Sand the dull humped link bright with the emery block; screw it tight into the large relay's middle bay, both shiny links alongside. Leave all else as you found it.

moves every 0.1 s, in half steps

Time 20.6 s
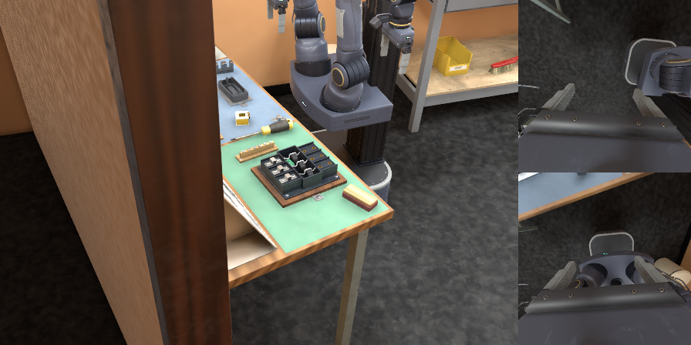C539 R512725737500600500468500595110e529681812 L602718654500600500469500595110e571679723

R501500502 L501498502
R501496502 L501496502
R501488502e500490500 L501488502e500490500
R501478502e500476500 L501478502e500476500
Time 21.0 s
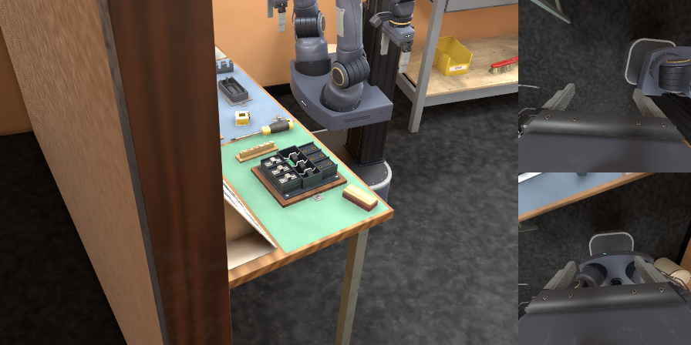C539 R512723737500600500468500595110e529681811 L602716654500600500468500595110e571679723

R501468502e501466502 L501468502e500466500
R501458502e500460500 L501458502e500460500
R501452502e500460500 L501450502e502460499
R501450502e499460498 L501450502e502460499
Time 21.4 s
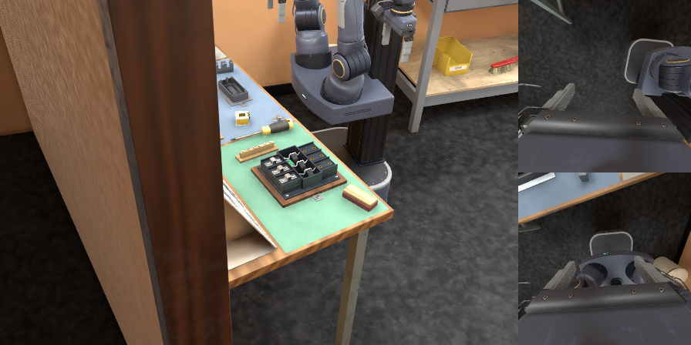C539 R512714737500600500468500595110e529672811 L602707654500600500468500595110e571670723

R501450502e499458498 L501452502e502458499
R501456502e500458500 L501456504e500458500
R501460502e500458500 L501458504e500460500
R501460504e501458502 L501460502e500460500
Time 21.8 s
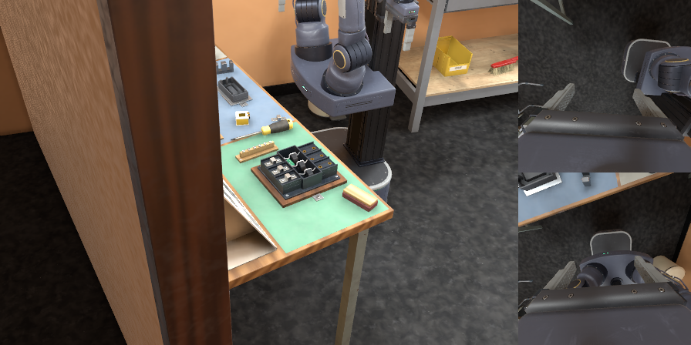C539 R512704737500600500468500595110e529663811 L602697654500600500468500595110e571661723

R501460504e501460502 L501458502e500460500
R501462502e500460500 L501460502e500460500
R501458502e500458500 L501458502e500458500
R501458502e500458500 L501458502e500458500
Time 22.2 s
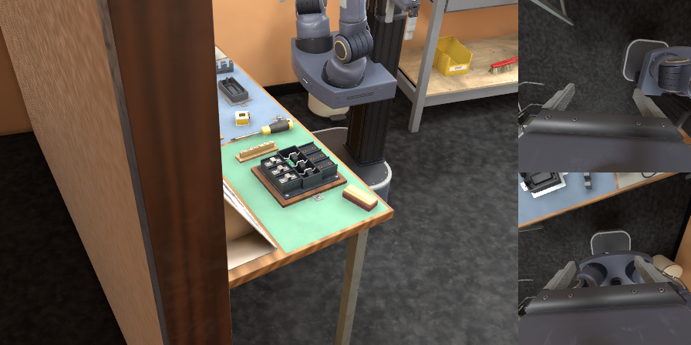C539 R512695737500600500468500595110e529654811 L602688654500600500468500595110e572652723

R501456502e500458500 L501456502e500458500
R501456502e500458500 L501458504e500458500
R501460502e500460500 L501460504e498460501
R501458502e500460500 L501456502e500460500
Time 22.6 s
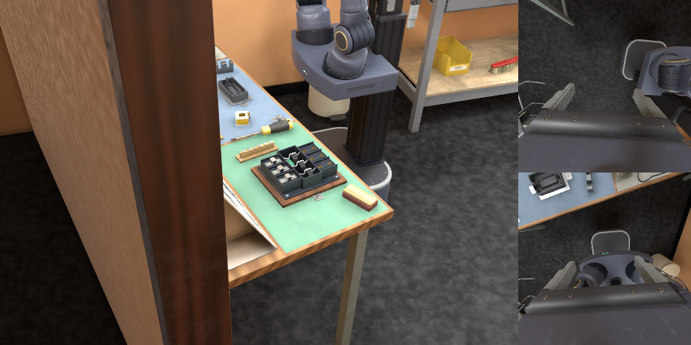C539 R512686737500600500468500595110e529645811 L602679654500600500468500595110e571643723

R501458502e500460500 L501456502e502460499
R503460503e501460502 L501460502e500460500
R503460503e501460502 L501460502e500460500
R501460502e500460500 L501460502e500460500
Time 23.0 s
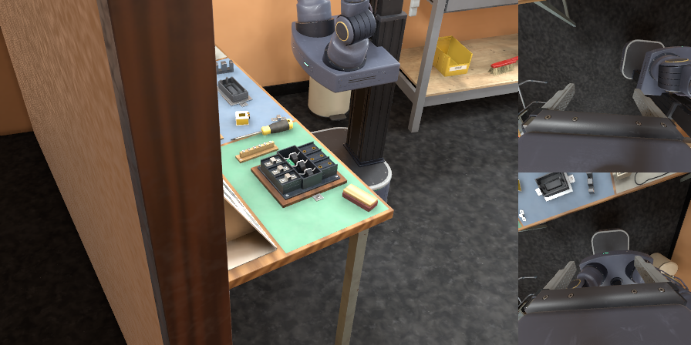C539 R512677737500600500468500595110e529636811 L601670654500600500468500595110e572634723

R501466502e500460500 L501466504e498460501
R501474502e499462503 L501474504e497462503
R501486502e499478503 L501486502e499478503
hold
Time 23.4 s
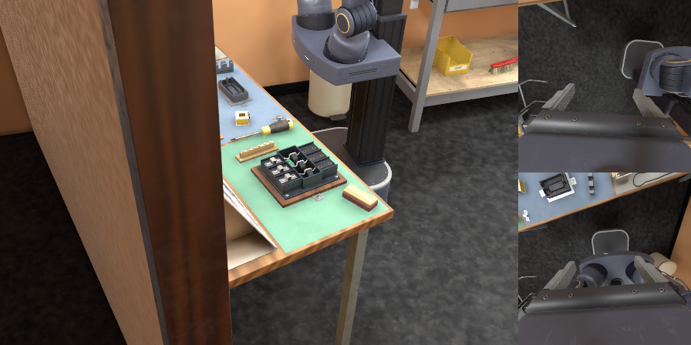C539 R512673737500600500468500595110e529629812 L601666654500600500468500595110e571627723

hold
hold
hold
R501498504
B503500506
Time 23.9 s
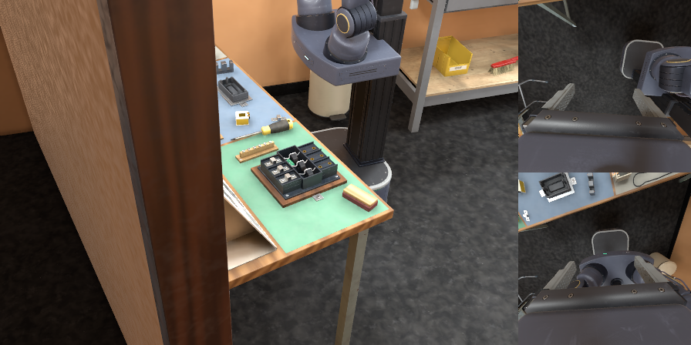C539 R512673737500600500468500595110e529629812 L602666654500600500468500595110e571627723

B508502517
B515503530
B521504542
L498498501 B526505553
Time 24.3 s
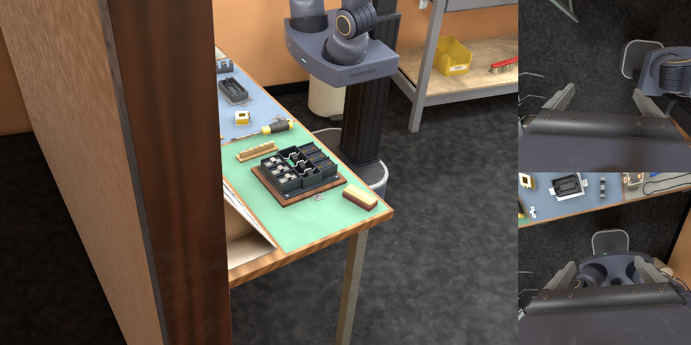C539 R510672726500600500458500591110e521629804 L608666653500600500458500591110e570627719

B530507562
B532508567
B535508572
B536508575
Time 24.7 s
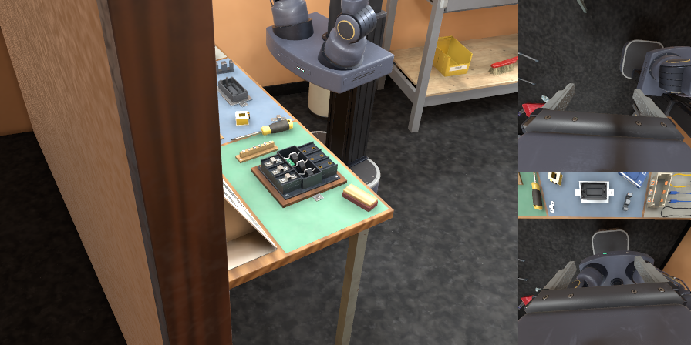C539 R509673704500600500440500580110e503629783 L620666653500600500440500580110e570627711

B535508573
B534508569
B532508565
B528507558
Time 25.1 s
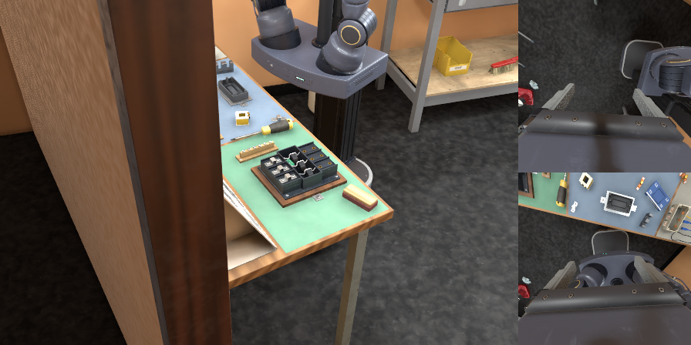C539 R512673682500600500425500566110e490629758 L632666656500600500425500566110e571627701

B523505548
B518503537
B512502525
B505501512
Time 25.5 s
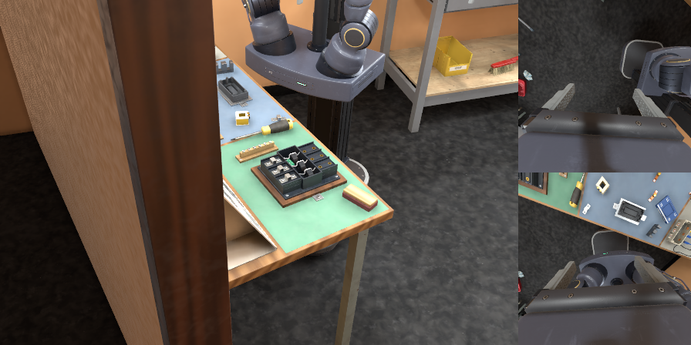C539 R516673672500600500419500558110e486629744 L637666658500600500419500558110e572627697

hold
hold
hold
hold
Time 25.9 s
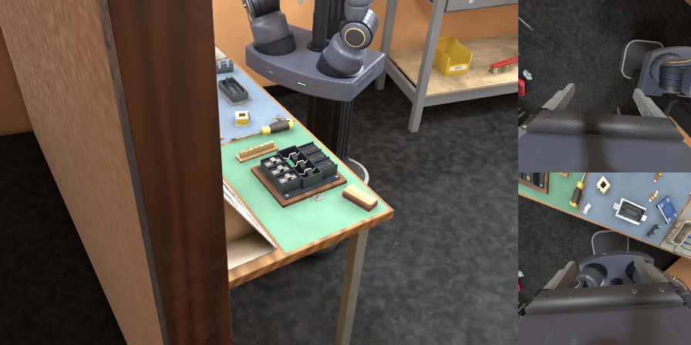C539 R516673673500600500419500558110e486629743 L637666658500600500419500558110e572627697

hold
hold
R487504505500498500500 L489504500
R471510507498496501491 L477514496
R445518509499492503500 L456526492
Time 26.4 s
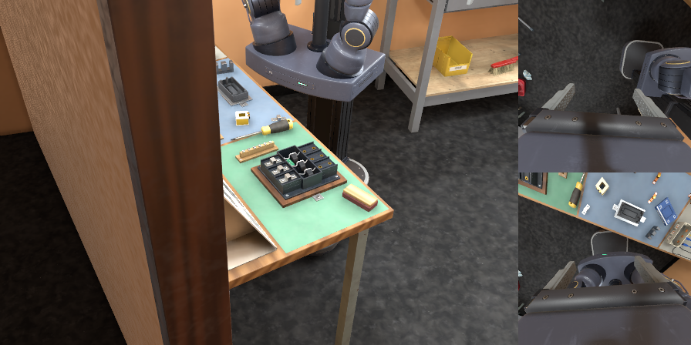C539 R513674673500600500418500557110e484629745 L635667658500600500419500558110e570627697

R423526513499488503483 L437536488
R409532514497486503500 L424544483e445510519
R403534517498484505474 L420548482e443514518
R401534516498480505500 L417550481e446516521
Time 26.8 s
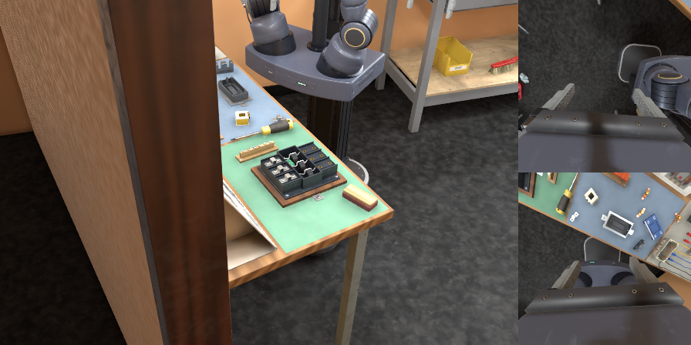C539 R494681676497600498412498548084e479629753 L620677654500600500419500558110e559629702

R399536516498478505492 L415552480e449516522
R399536516498478507500 L415550480e452516521
R403534515498478507491 L419550480e455518518
R403534515498478507500 L419550480e457520517
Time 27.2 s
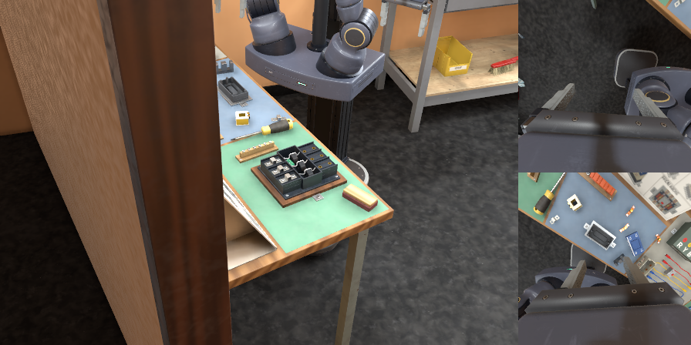C539 R472689679494600496405495532067e475630759 L601689649500600500419500558110e548633706

R403534515499476509492 L418550478e461520515
R401536516499476509500 L417552479e462520513
R401536516499476509492 L419552480e463520510
R401534516499476509500 L418550478e464522508
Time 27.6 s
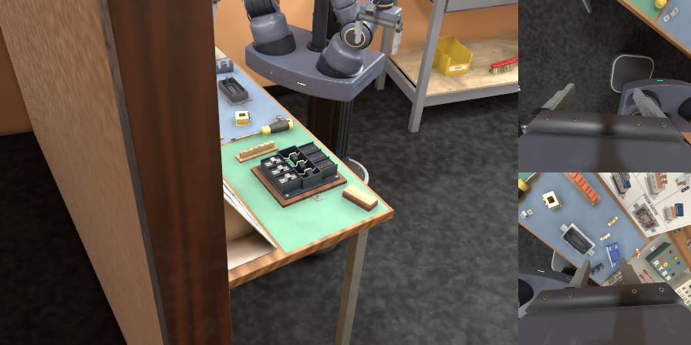C539 R450697682489599494402490515051e472631761 L582701644501600501419500558110e539638709

R401534516499476509492 L418550478e465522505
R404534514499476509500 L419550480e465522503
R403534515499474509492 L418550478e466522501
R404534514499476509500 L425546480e469522497
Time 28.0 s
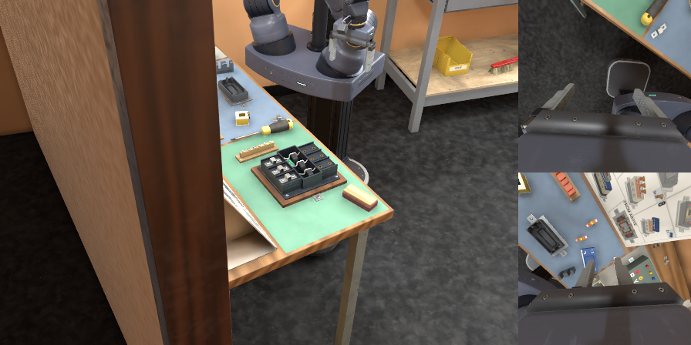C539 R427705685484598491401484496036e469632759 L564712639501600501419500558110e531643709

R404534514499478509492 L435540483e473520498
R404534514501480508500 L454528488e481514497
R404534514501480508500 L474516493e488508498
R404534514501480508500 L490506497
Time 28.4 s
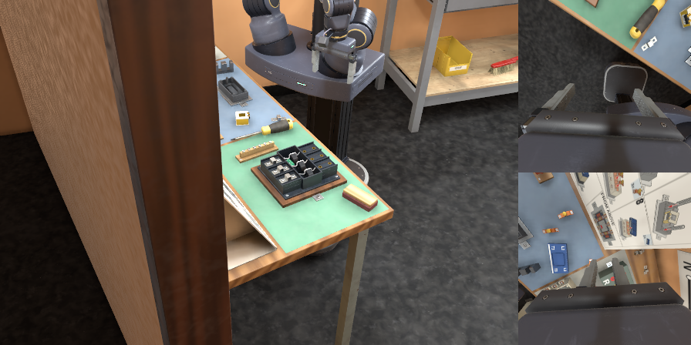C539 R405713688481597489404479480028e463635754 L553719636501600500419500558110e527646709

R404534514501482508500
R403534515501484508500 L502498499
R404534514500486506500
R404538514500490504500
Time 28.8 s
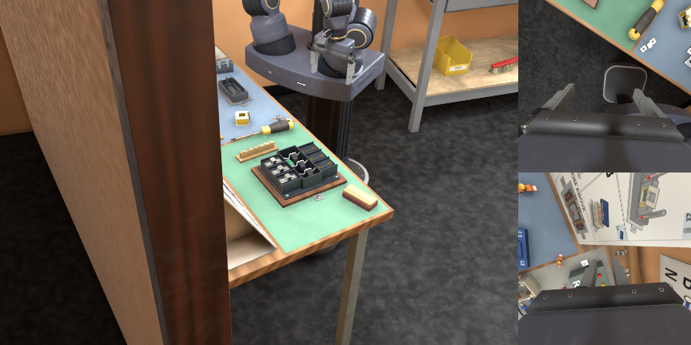C539 R383721691477597487409474467028e453641748 L552720636500600500419500558110e527646708

R408542513500494504500
R431552510
R454558508
R477548502
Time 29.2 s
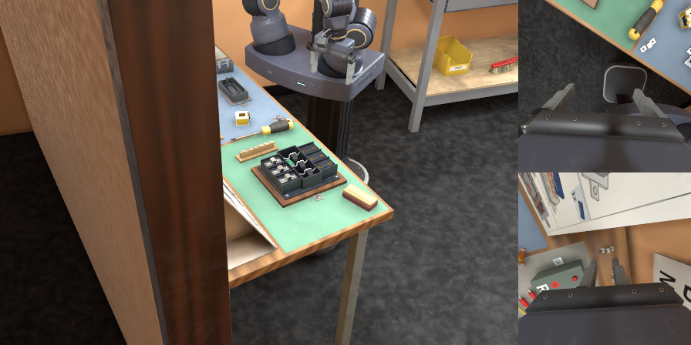C539 R367733693476596487410473465028e442651743 L552719636500600500419500558110e527646708

R496532500
R502514499
hold
hold
hold
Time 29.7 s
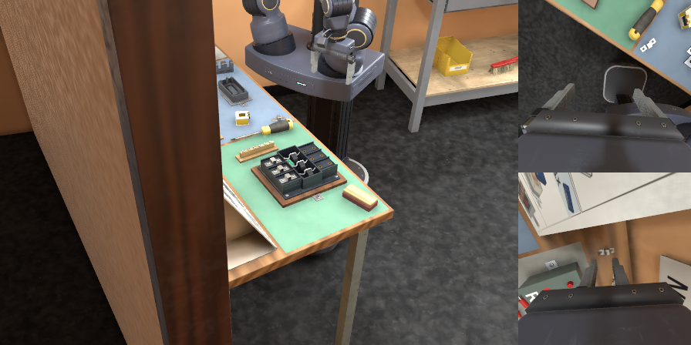C539 R366738693476596486410473465028e440653743 L552719636500600500419500558110e527646708

hold
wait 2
R506494500 L504498500
hold
L504498500
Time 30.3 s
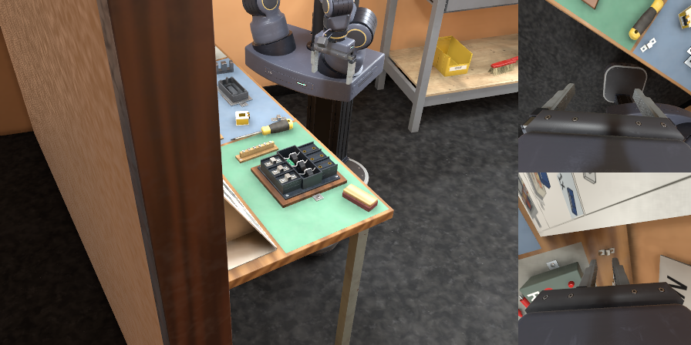C539 R366738693476596486410473465028e440652743 L552719636500600500419500558110e527646708

hold
hold
R497506499499500498500
R490514497501500497500
R481530495506500493500 L503500501
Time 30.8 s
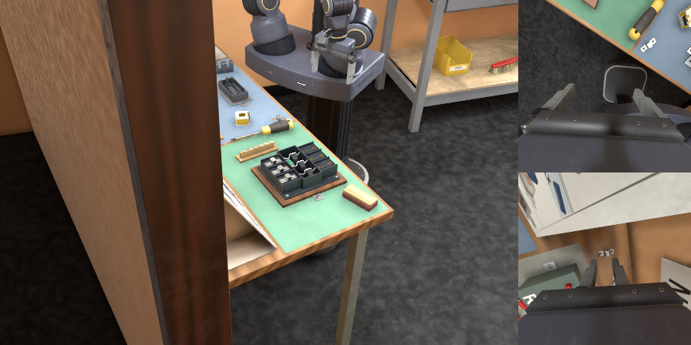C539 R364740693478597487410475465028e439654742 L553719636500600500419500558110e527646708

R473542496510498487500
R475548497510498487500
R482544498509500490500
R494534500
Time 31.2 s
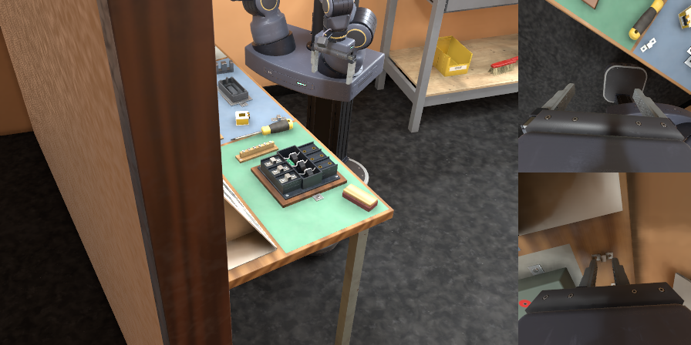C539 R359751692487599494408486463028e431667735 L552719636500600500419500558110e527646708

R500522500502500499500
R503508501500500500500
R502502499
hold
hold
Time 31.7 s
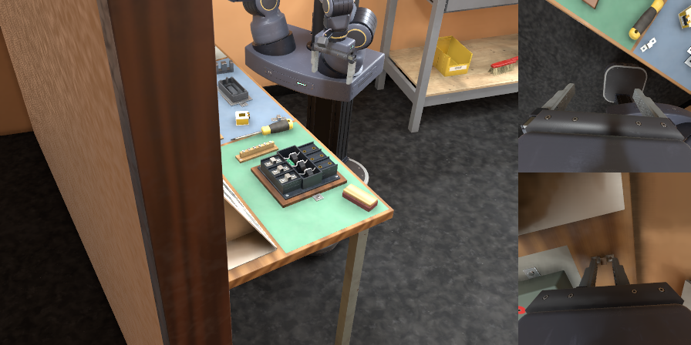C539 R359753692487599495408486463028e430670734 L553719636500600500419500558110e527646708

R503504501
R503512501
R503516501
R503514501
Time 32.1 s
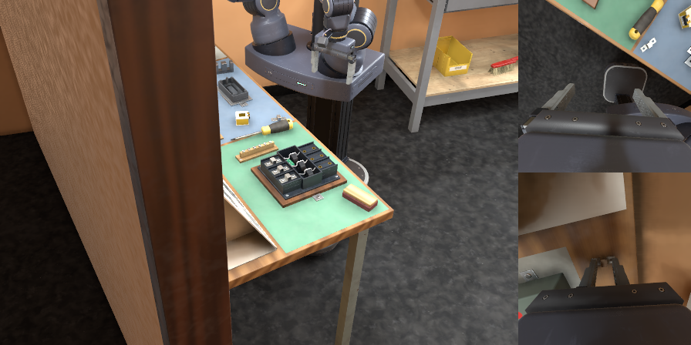C539 R359756692487599495408486463028e429671734 L553719636500600500419500558110e527646708

R503508501
hold
hold
R503498501500500500472
hold
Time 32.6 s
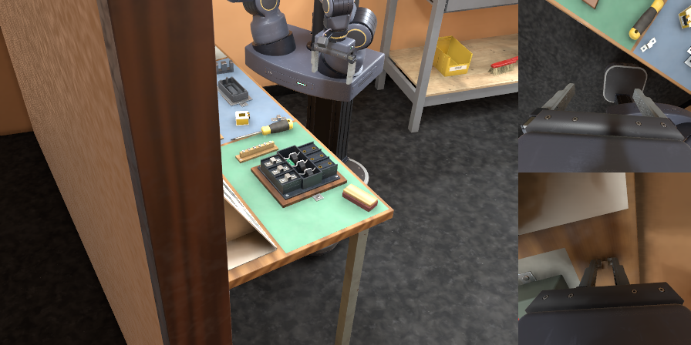C539 R359757692487599495408486463027e429671734 L553719636500600500419500558110e527646708

hold
hold
hold
hold
hold
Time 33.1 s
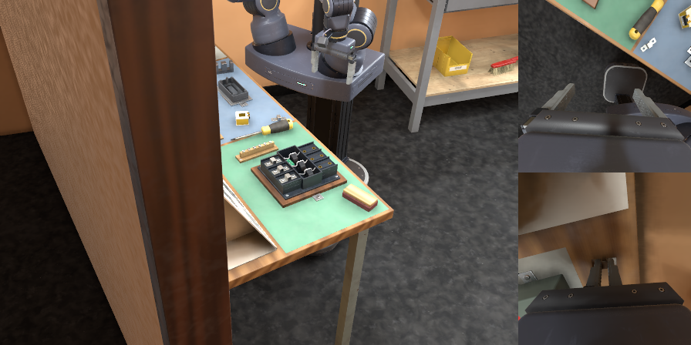C539 R359757692488599495408487463011e429671734 L553719636500600500419500558110e527646708

hold
R502490499
R502474499
R503446501
R508424503
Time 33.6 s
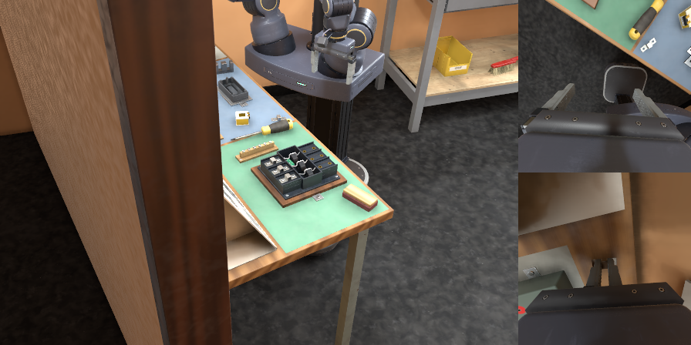C539 R359751692487599495408486463011e430669734 L552719636500600500419500558110e527646708

R523414510
R540416521
R558430533
R575444537500502500500
